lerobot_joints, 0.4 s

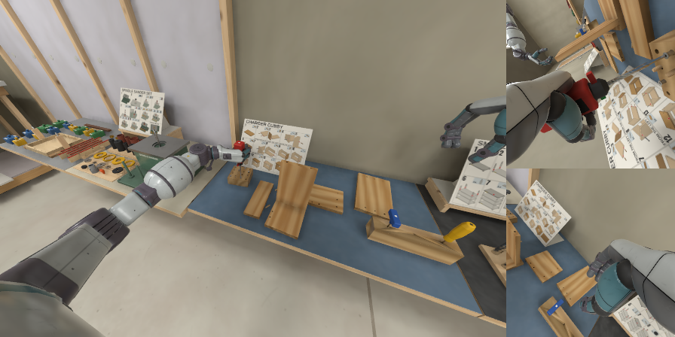R joints 149 63 -116 102 -85 57 -164, 752 -337 1218, 1 -1 -100, 93 37 1, 46, tips 21 24 153, 30 91 155, 6 91 154. L joints 57 45 -27 76 -44 45 11, 903 338 980, 96 -26 -6, 26 96 -5, 0, tips 15 -38 151, 28 -43 134, 8 -39 98. Torso joints 474. Base. Head 22 38. Camera 200 32 1447, 73 29 -62, 37 -93 0
{"right_j1.pos": 148.8, "right_j2.pos": 63.5, "right_j3.pos": -115.6, "right_j4.pos": 101.9, "right_j5.pos": -84.6, "right_j6.pos": 56.9, "right_j7.pos": -163.6, "right_grip.pos": 39, "right_thumb_x.pos": 21.1, "right_thumb_y.pos": 24.3, "right_thumb_z.pos": 153.4, "right_index_x.pos": 30.2, "right_index_y.pos": 91.1, "right_index_z.pos": 154.5, "right_middle_x.pos": 5.6, "right_middle_y.pos": 91.1, "right_middle_z.pos": 154.2, "left_j1.pos": 56.9, "left_j2.pos": 45.2, "left_j3.pos": -26.9, "left_j4.pos": 75.7, "left_j5.pos": -44.4, "left_j6.pos": 44.8, "left_j7.pos": 11.1, "left_grip.pos": 0, "left_thumb_x.pos": 15.1, "left_thumb_y.pos": -38.4, "left_thumb_z.pos": 151.3, "left_index_x.pos": 28.0, "left_index_y.pos": -42.6, "left_index_z.pos": 134.1, "left_middle_x.pos": 8.0, "left_middle_y.pos": -39.0, "left_middle_z.pos": 98.1, "t1.pos": 473.5, "forward.pos": 0.0, "left.pos": 0.0, "turn_left.pos": 0.0, "pan.pos": 21.6, "tilt.pos": 38.1}

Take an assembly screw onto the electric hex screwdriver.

{"right_j1.pos": 148.8, "right_j2.pos": 63.5, "right_j3.pos": -115.6, "right_j4.pos": 101.8, "right_j5.pos": -84.6, "right_j6.pos": 56.9, "right_j7.pos": -163.6, "right_grip.pos": 39, "right_thumb_x.pos": 21.1, "right_thumb_y.pos": 24.0, "right_thumb_z.pos": 153.4, "right_index_x.pos": 30.3, "right_index_y.pos": 91.1, "right_index_z.pos": 154.5, "right_middle_x.pos": 5.6, "right_middle_y.pos": 91.1, "right_middle_z.pos": 154.2, "left_j1.pos": 56.9, "left_j2.pos": 45.0, "left_j3.pos": -27.2, "left_j4.pos": 75.1, "left_j5.pos": -44.5, "left_j6.pos": 45.0, "left_j7.pos": 11.0, "left_grip.pos": 0, "left_thumb_x.pos": 24.4, "left_thumb_y.pos": -69.0, "left_thumb_z.pos": 139.9, "left_index_x.pos": 26.2, "left_index_y.pos": -33.6, "left_index_z.pos": 127.0, "left_middle_x.pos": 8.5, "left_middle_y.pos": -38.5, "left_middle_z.pos": 92.6, "t1.pos": 473.6, "forward.pos": -0.1, "left.pos": 0.0, "turn_left.pos": 0.0, "pan.pos": 21.6, "tilt.pos": 38.1}
